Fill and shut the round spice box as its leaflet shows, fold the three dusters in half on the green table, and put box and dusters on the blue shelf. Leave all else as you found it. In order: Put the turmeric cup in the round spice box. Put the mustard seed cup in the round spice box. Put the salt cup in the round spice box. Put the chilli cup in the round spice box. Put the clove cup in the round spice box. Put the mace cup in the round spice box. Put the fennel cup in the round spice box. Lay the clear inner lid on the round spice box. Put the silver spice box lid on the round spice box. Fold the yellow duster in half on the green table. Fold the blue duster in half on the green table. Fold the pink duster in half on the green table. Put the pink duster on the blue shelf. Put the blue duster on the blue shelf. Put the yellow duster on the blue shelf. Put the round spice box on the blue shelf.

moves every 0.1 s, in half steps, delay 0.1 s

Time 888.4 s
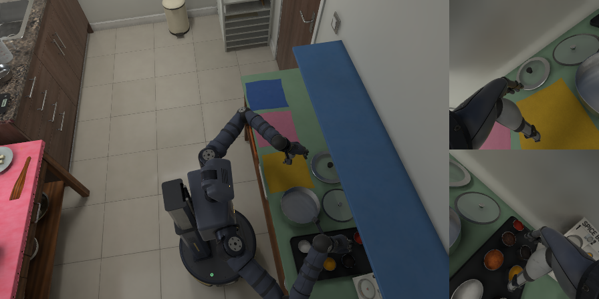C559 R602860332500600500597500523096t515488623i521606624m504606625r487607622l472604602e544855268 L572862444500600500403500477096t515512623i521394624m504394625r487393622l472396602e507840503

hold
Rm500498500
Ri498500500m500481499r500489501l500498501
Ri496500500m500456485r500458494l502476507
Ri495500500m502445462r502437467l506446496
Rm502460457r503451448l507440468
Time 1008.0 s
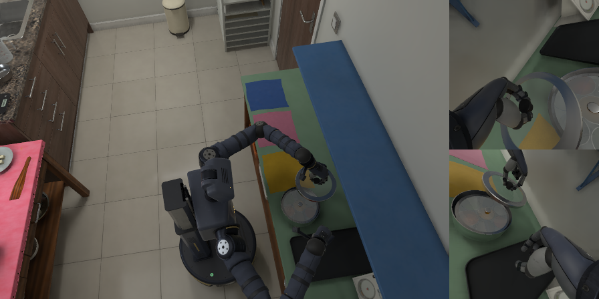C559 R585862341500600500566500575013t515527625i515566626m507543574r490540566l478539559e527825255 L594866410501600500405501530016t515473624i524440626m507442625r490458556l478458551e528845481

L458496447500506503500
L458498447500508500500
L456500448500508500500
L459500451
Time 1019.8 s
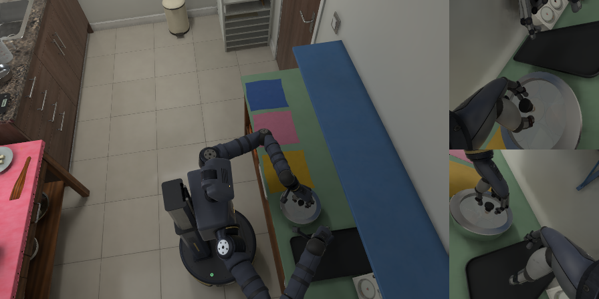C559 R586862341500600500566499575093t515491624i522603625m505596626r490540566l478539559e527825255 L576878390500600500407500537043t515483624i524424626m506424625r490460566l479461560e532851474

Rm501511499
Li499501499
hold
hold
L500500500i500499500
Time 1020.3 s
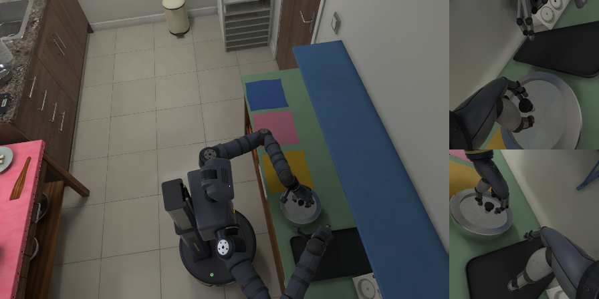C559 R586862341500600500566499575096t515488623i523604625m506606625r490540566l478539559e527825255 L576878389500600500407500537043t515483624i523424625m506424625r490460566l479461560e532852474

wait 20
Rt500502501i501500500m500499500 Lt500501500i501499500m500499500
Rt500514501i500491500m500491500 Lt500503500i501497500m500497500
Rt500516501i500489500m500488500
Rt500512500i500490499m500488500
Ri500489500m500488500
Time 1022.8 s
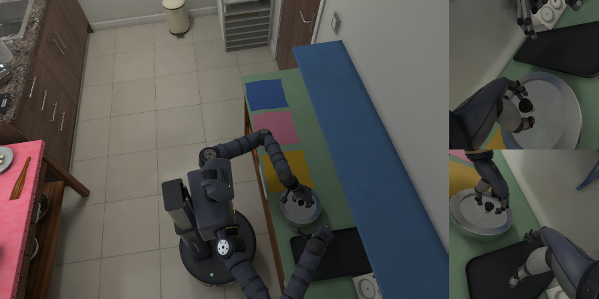C559 R586862341500600500566499575079t515501625i523593625m506596625r490540566l478539559e527825255 L576878389500600500407500537048t515485624i524422625m506422625r490460566l479461560e532852474

Ri500487500m500488500
Rt500502498i500487500m500488500
Rt500510500i500488500m500488500
Rt500512500i500493500m500488500
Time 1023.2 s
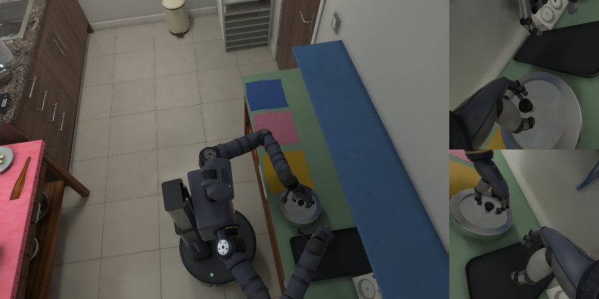C559 R586862341500600500566499575059t515506624i523578625m506581625r490540566l478539559e527825255 L576878389500600500407500537049t515485624i524421625m506421625r490460566l479461560e532852474

Rt500512500i500495500m500495500
Rt500510500i500496500m500495500
Rt500502500
Rt501511498i500492499m500491498r500500498l501500499
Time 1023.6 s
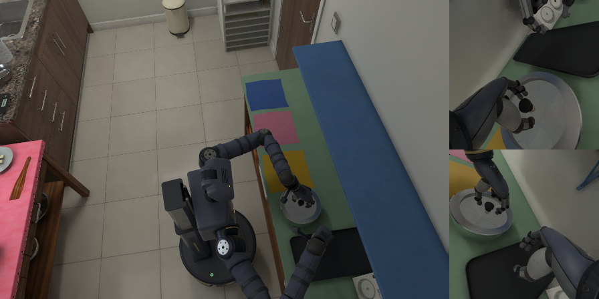C559 R586862341500600500566499575036t515520624i523571625m506572625r490540566l478539559e527825255 L576878389500600500407500537049t515485624i524421625m506421625r490460566l479461560e532852474

Rt500502500i500499500m500499500r499500500l501500501
Rt501511498i500496499m500496499r500500499l500500499
Rt500499501i500504501m500503501r500500501l500500501
hold
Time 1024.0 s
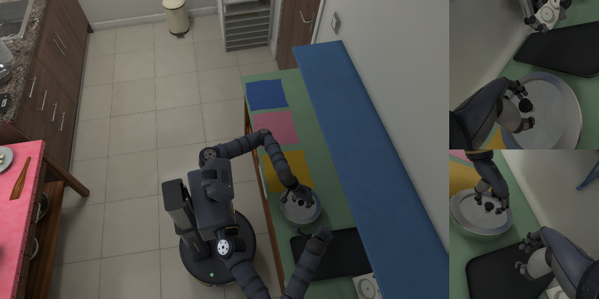C559 R586862341500600500566499575024t516528623i523566625m506567624r490540565l479539559e527825255 L576878389500600500407500537049t515485624i524421625m506421625r490460566l479461560e532852474

hold
Rt500498500i500501500
L500494500
L500482500
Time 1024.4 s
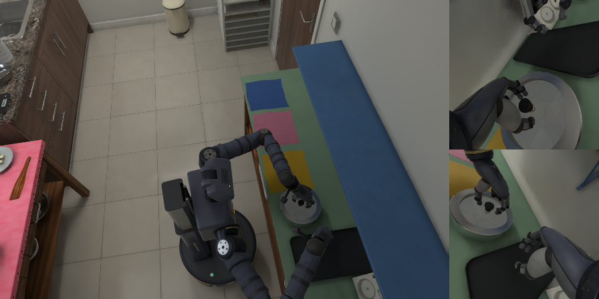C559 R586862341500600500566499575031t515524624i523570626m506570625r490540566l479539560e527825255 L576878389500600500407500537049t515485624i524421625m506421625r490460566l479461560e532851474

L499468501
L496458504
L489454518
L481456539t500499500m500501500
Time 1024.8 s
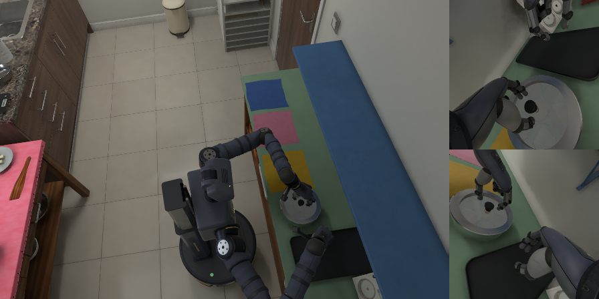C559 R586862341500600500566499575031t515524624i523570626m506570625r490540566l479539560e527825255 L575870391500600500407500537049t515485624i524421625m506421625r490460566l479461560e532847475

R495500507 L473468557500498500500t500494500i500505500m500505500
R492500518 L467486568500496500500
R486500532 L465496572500494500500m500505500
R479500543 L463500573499494499500t500496500i500504500m500505500e447498564
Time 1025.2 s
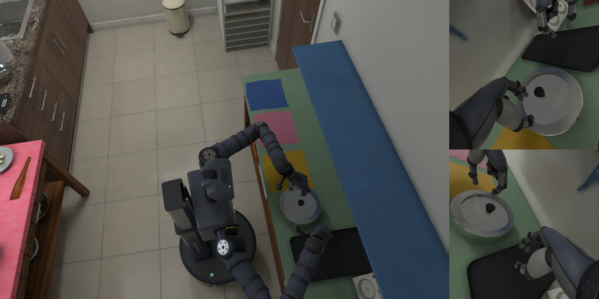C559 R584862344500600500566499575031t515524624i523570626m506570625r490540566l479539560e529824257 L568865405501600500406501534039t515480624i524426625m506426625r490460566l479461560e525846486

R473500554500502500500 L463500573500494500500i500504500e443500565
R467500565500506500500 L463500573500494500500t501497499i499501500e439502560
R463500573501508499500 L463500573500494500500t501488497i499505499m500505498r500500497l500500498e436504555
R462500574501510499500 L463500573500494500500t500498500i500501500m500502500r500500499l500500499
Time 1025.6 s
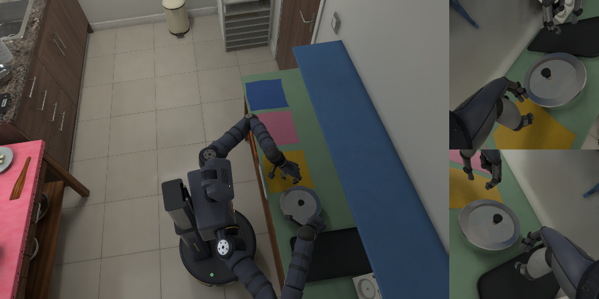C559 R577862358501600500569499573031t515524624i523570626m506570625r490540566l479539560e535817263 L560865420502600499405502530028t515474623i523430625m506431625r490460566l479461559e511847500

R463500573501512499500 L464500570500494500500t500494499i500503500m500504499r500500498l500500498
R463500573500512500500e539448562 L464500570500494500500t500505502i500499501m500497501r500500502l500500501
R463502573500512500500 L465500572500494500500
R463500573501512499500 L463500573500494500500t500505501
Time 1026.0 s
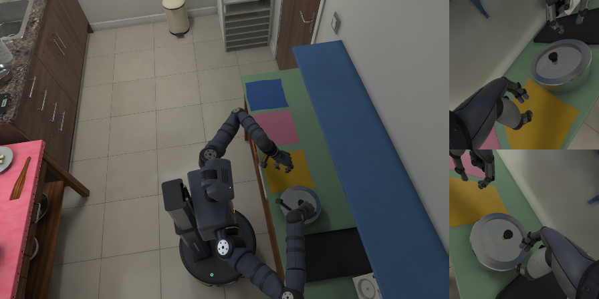C559 R569862374501600500575499566031t515524624i523570626m506570625r490540566l479539560e544807276 L553865436502600499403502525028t515474624i523431625m506431625r490460566l479461559e494847510

R463500573501512499500 L463500573501494499500
R462502572501512499500 L465500572501494499500
R462502572501512499500e523458592 L465502572499494499500
R463500573501510499500e517458597 L464506570499494499500
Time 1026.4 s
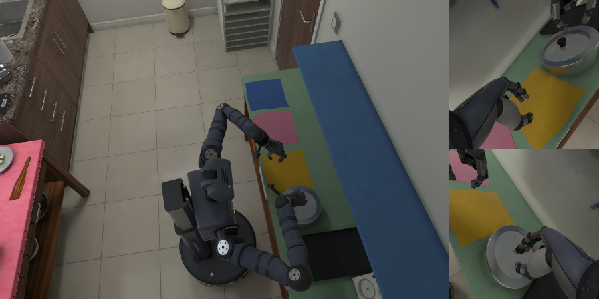C559 R562863389503600501581497559031t515524624i523570626m506570625r490540566l479539560e551798295 L545866452504600499402504521031t515476624i523430625m506430625r490460566l479461559e471845517

R462500574500510500500e513464598 L467524562500494500500
R463500573501512501500e509470600 L476548545500494500500
R465500572503512500500 L487566528
R465500572501512499500 L495572512500498500500
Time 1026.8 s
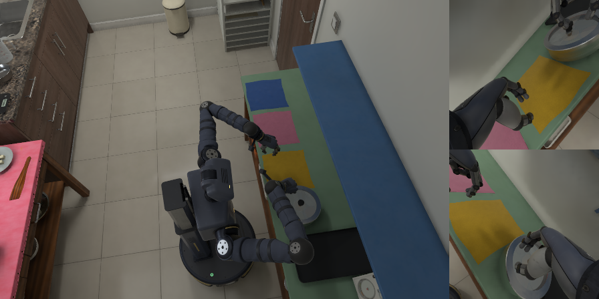C559 R554862405503600502585497552031t515524624i523570626m506570625r490540566l479539560e553791317 L540875462504600499402504517031t515476624i523430625m506430625r490460566l479461559e452842517

R465508572501512499500 L497570503
R465514572501512499500 L500560500
R470532559501512499500e488500591 L500546500
R478554541501510499500e493510579 L500532500
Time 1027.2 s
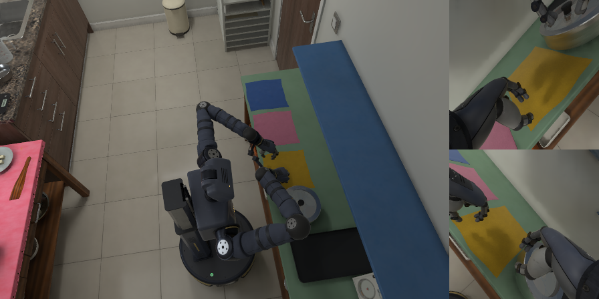C559 R546866420504600502590496544031t515524624i523570626m506570625r490540566l479539560e551790338 L539888463504600499402504517031t515476624i523430625m506430625r490460566l479461559e450843517

R489570523500508500500e502524562 L499518499
R495578510 L500508497
R499574501e520544531
R499562499e527554519
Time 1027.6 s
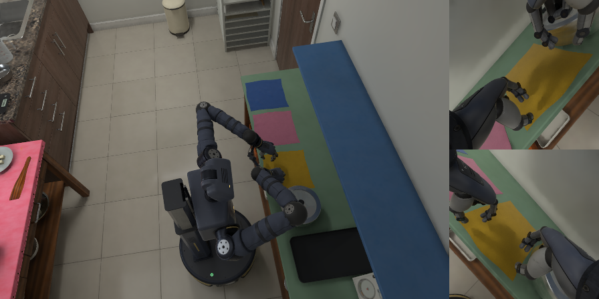C559 R545882424504600501591496541031t515524624i523570626m506570625r490540566l479539560e553797349 L539891462504600499402504517031t515476624i523430625m506430625r490460566l479461559e450843517

R500548497e528554510
R500536497e522544507
R500522500e512528505
hold
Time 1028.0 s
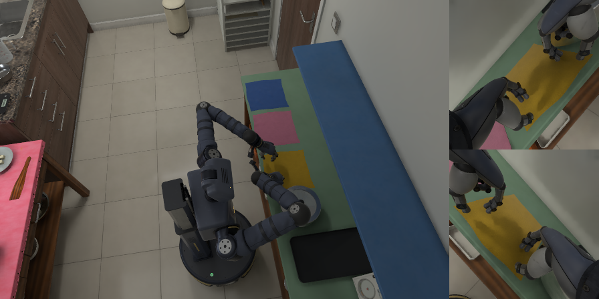C559 R545890423504600501591496541031t515524624i523570626m506570625r490540566l479539560e558806351 L539891462504600499402504517031t515476624i523430625m506430625r490460566l479461559e450843517

hold
L500498500
hold
R500502500 L500502500
R500508500e508518500 L500508500
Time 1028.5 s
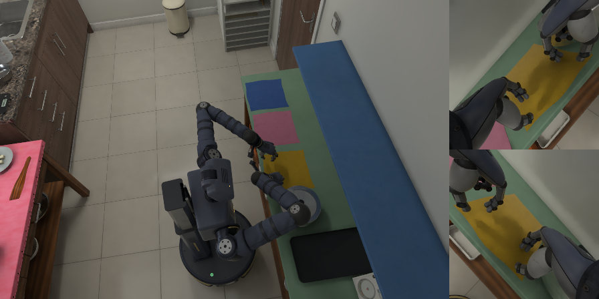C559 R545890424504600502591496541031t515524624i523570626m506570625r490540566l479539560e558807351 L539891462504600499402504517031t515476624i523430625m506430625r490460566l479461559e450843517

R500516500e513530499 L501516501
R501520499e513536502 L503520500
R499520499e513530499 L501520499
R499516499e511528498 L500516500
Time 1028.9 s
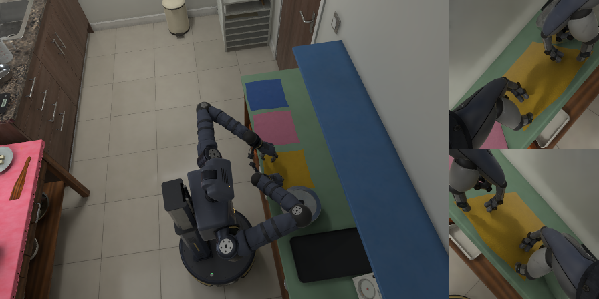C559 R545895423504600501591496541031t515524624i523570626m506570625r490540566l479539560e560813351 L540895462504600499402504517031t515476624i523430625m506430625r490460566l479461559e450844517

R499510499e507520499
L500502500
hold
hold
hold
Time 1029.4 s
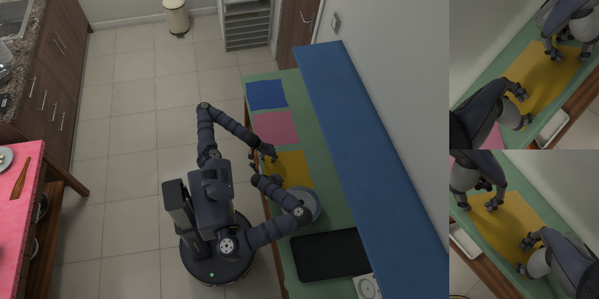C559 R545896423504600501591496541031t515524624i523570626m506570625r490540566l479539560e561816351 L540896462504600499402504517031t515476624i523430625m506430625r490460566l479461559e450844517

R500502500 L500500500
R500504500 L500502500
R500506500 L500504500
hold
L500504500
hold
Rt500499501
hold
R501506499
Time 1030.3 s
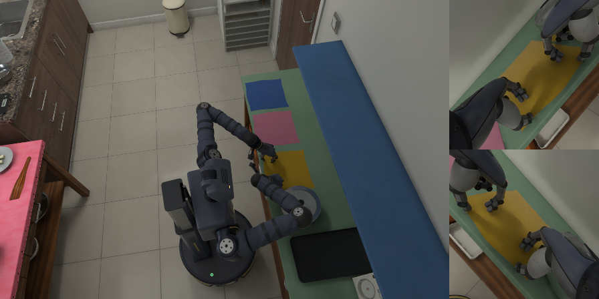C559 R544896423504600502591496541031t515524625i523570626m506570625r490540566l479539560e561816351 L539896462504600499402504517031t515476624i523430625m506430625r490460566l479461559e450844517

Lt500501501
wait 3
Rt500501500i500498500m500499500 Lt500499500
Lt501494499i500503500m500502500r500500499l500500499
Lt500497500m500503500r499500500l501500500
R503506500t500506499i500497499m500498499r500500499l500500499 Lt501494499m500502500r500500499
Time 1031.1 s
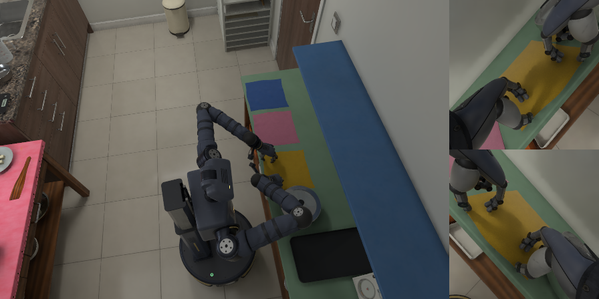C559 R544896423503600502591496541029t515525624i523568626m506569625r490540566l479539560e561816351 L539896462504600499401504517028t515475624i523433625m506432625r490460566l479461559e450844517

Rt500501500i500499500m501500500r500501500l501500500 Lt501488498i500504499m500504499r500500497l500500498
Rt501506499i500497500m500498500r500500499 Lt501496500i500502500m500501500r501500500l500500501
Rt501500500m500497501r500500501l500500501 Lt501493498i500503499m500503499r500500499l500500499
Rt501507498i500497499m500498499r500500499l500501500 Lt500499500i500499500m500500501r500500502l500500501
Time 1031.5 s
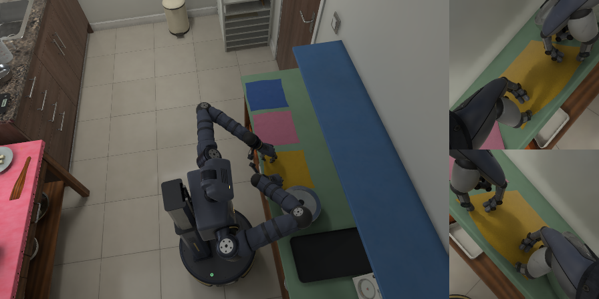C559 R544896423503600501591496541026t515525624i523565625m506567625r490540566l479539560e561816351 L539896462504600499401504517020t515470624i523436625m506434625r491460565l479461559e450844517

Rt501515497i499494498m500495498r500500497l500500498 Lt501495499i500502500m500502500r499500500l500500499
Rt500503500i500499500m500499500r499500500l501500500 Lt500501500i500499500m500499500r500500501l500500501
Rt501507499i500497500m500496500r500500499l500500499 Lt500496499i500502500m500502499r500500499l500500499
Rt500497501i501503501m500502501r500500502l500500501 L503504500t500503501i500499501m500500501r500500501l500500501
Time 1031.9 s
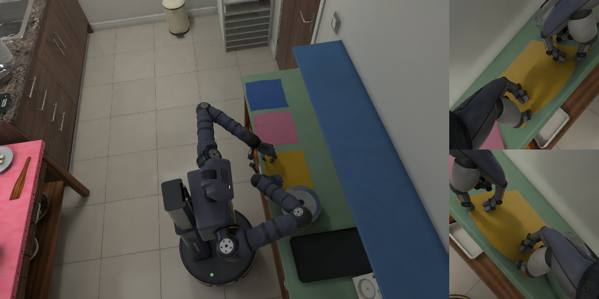C559 R544896423504600501591496541016t515531623i523561625m506563624r490540565l479539559e561816351 L539896462504600499402504517018t515469624i523436625m506436624r490460565l478461559e450844517

Rt500504500i500499500m500499500r501500500l500500499 Li500499501m500499501
R500506500t500500501i500502501m500500501r500500501l500500501 L501506501t500496500i500501500m500501500r500500501l501500500
R500506500t500502500i500498500m500498500 Lt500498501i500503500m500504500l501500500
Rt500501500i500499500m500498500 L501506501t500496499i500504499m500503499
Rt501505499i500497499m500497499 Lt501488497i499507498m500506498r500500497l500500498
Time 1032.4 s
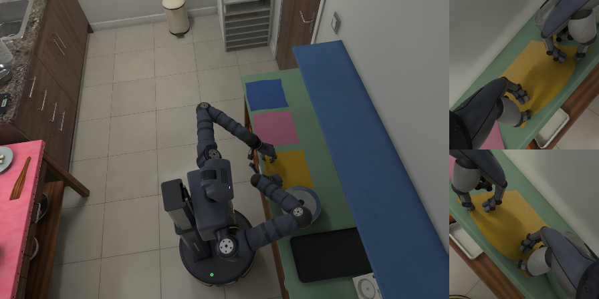C559 R544896423504600502591496541014t515532624i524561625m506562625r490540566l478539559e561816351 L539896462504600499402504517015t515469624i523438625m506438625r490460566l479461559e450844517

Rt500499500i500501500m500501500 L503504500t500499500i500501500m500501500r499500500l500500501
Rt501504499i500498499m500499499l500500499 Lt500501500i501498501m500499501r500500501l500500501
Rt500498501i500499501m500499501l501500500 Lt500498499i501500500m500501500r500500501l500500501
R503506500t501507498i500498499m500497499r500500499l501500499 L501504501t500502500i500499500m500499500
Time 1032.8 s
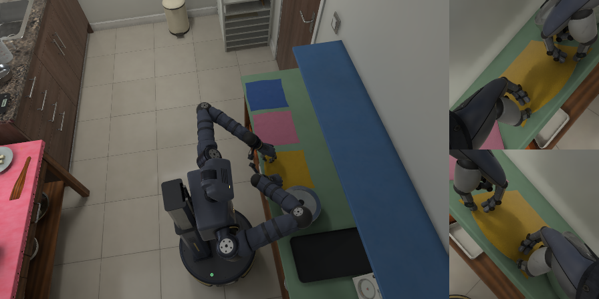C559 R544896423503600502591496541013t515532624i523560625m506561625r490540566l479539559e561816351 L540896462504600499402504517011t515466623i524440625m506439625r490460566l479461560e451844517

Rt502516495i499494498m499493497r500500497l500500498 Lt500497499i499502499m500502499
Rt500499500i500500501m500500501r500500501l500500501 L501504501t501492498i499504499m500504499r500500497l500500497
R503506500501500499500t500502500i500499501m500500501r500500501l500500501 Lt501486496i499507498m499507498l501500497
Rt501505498i500497499m500497499r500501498l500501498 L501506501t502485495i499506498m499506497r500500497
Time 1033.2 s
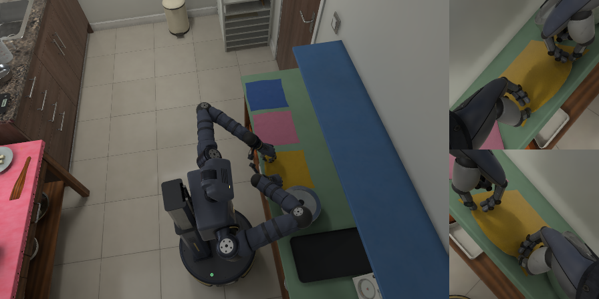C559 R545896423504600502591496541003t516539622i523555624m506558624r490540566l479539559e562817351 L539896462504600499401504517000t516459622i523444624m506444623r490460563l479461557e450844517

Rt501507498r500500497l501500497 Lt501491497m500503498r500500497l501499498
R501506501t500505499i500498499m500497499r500500497l501501497 L500502500t499511504i501495502m501495503r500500502l500500502
Rt500502500i500499500m500499500r500500497l501501498 Li501494502r500499503l500500502
R500500500l500500498 Li502493503
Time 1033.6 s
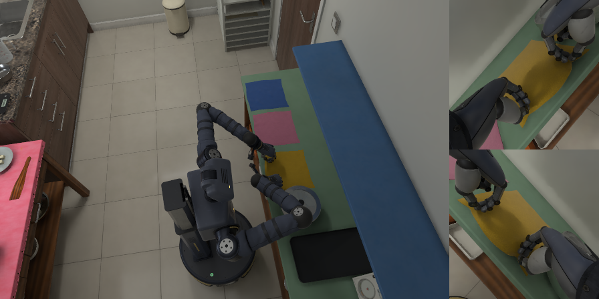C559 R544896423504600502591495541000t516541622i523554624m506556624r490540562l479540556e562817351 L540896462504600499402504517001t515459622i523443624m506443624r490460564l479461558e450844517

Rm500498500r500500497l500500498 L501502501t500508502m500497501r500500502l500500502
Rl500500498 Lt500509502i501495502m500497501
Rr500501497l500501498 Lt499509502i501494502m500497501
Rt500502500i500499500l500501498 Lt499509502m500499500
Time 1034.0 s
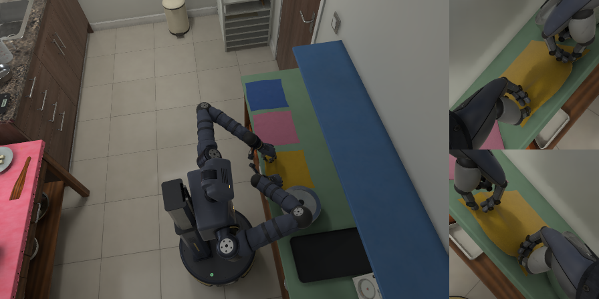C559 R545896423504600502591495541000t516541622i523554624m506555624r490541558l479541553e562817351 L540896463504600499402504517006t515463623i524441625m506440625r490460566l479461560e450844517

Rt500501500 Lt500504502i500499501m500501500
R500504500r499501499l500501499 Lt500498500i500503499m500503499r500500499l500500499
Rt500500501 Lt501493498i499506498m500505498r500500497l500500497
R500506500t500499501i500500501m500499500 Lt501492498i499506498m500505498l501500497
Rt500498501i500501501r500501501l501499501 Lt501495498i499503499m500503499r500500497
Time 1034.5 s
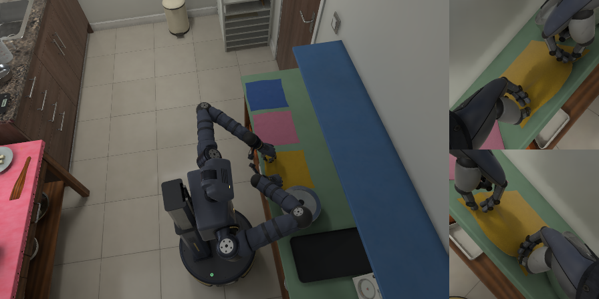C559 R544896423504600502591495541000t516542623i523554624m506555624r490542557l478542551e562817351 L539896463504600499402504517001t515461623i523445624m506444624r490460564l478461558e450844517

Rr500500502l501499502 Lt500498499m500500501r500500497l501499498
Rt500501500i500499500m500498500r500500502 Lt500497499i500501500m500501500r500500497l500500498
Rt500502499i500498499m500497499 L500504500t501493498i500503499m499503499r500500497l500500498
Rr500501499l500500499 Lr500500497l500500498
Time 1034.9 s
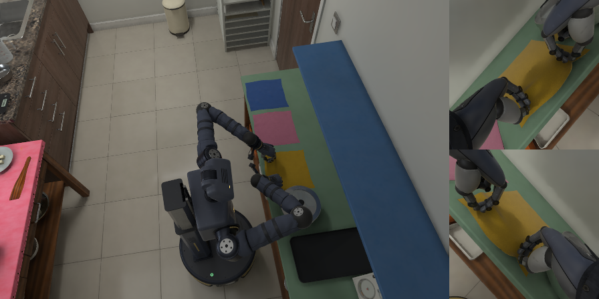C559 R545896423504600502591495541000t516542623i523553625m506555625r490542559l479541553e562817351 L540896462504600499402504517000t515457622i523447624m506446624r490460561l479460555e450844517

R500506500 Ll500499498
Rt500506498i499497499m500495498r500500499 Lt501490496i499506498m500504498r500499498l500499498
Rt502516494i498493497m499491496 Lt503480491i498510496m500509496
Rt503523489i497489495m499487493 Lt503478489i497512495m500510495l500499499
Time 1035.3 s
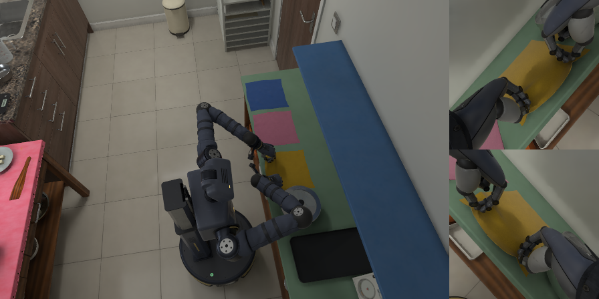C559 R545896424504600502591495541000t516545621i523552624m506552623r490542558l478541552e562817351 L540896463504600499402504517000t516454621i523447624m506449623r491459558l479459552e450844517

Rr500501499 Lr499499499l500499499
R500506497i498488495l500501499 Lt503480489i497512495m499509495
R500500500500500500500m498491495r500501498 L500500500500500500500t499504503i501501501m500501502r500501509l501502508
Rt503520490
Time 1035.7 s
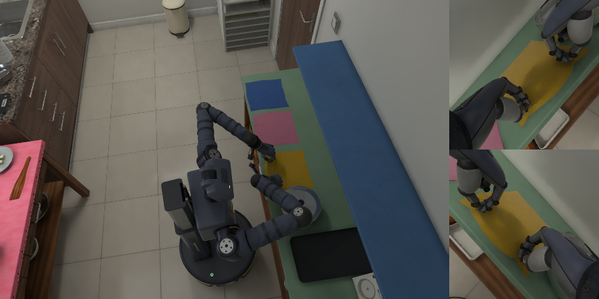C559 R545896424504600503591495541000t516547621i523552624m506550623r490543557l478542551e562817351 L540896462504600499402504517000t516455622i522447625m506449624r490459559l479459553e450844517

Rm499491495 Lt499502503i501503501m500502502
Lt499498501i501504500m500504501
Ri497487495m501492496 Lt499497500i500506499
L500504500t500493497i498507497m499505497
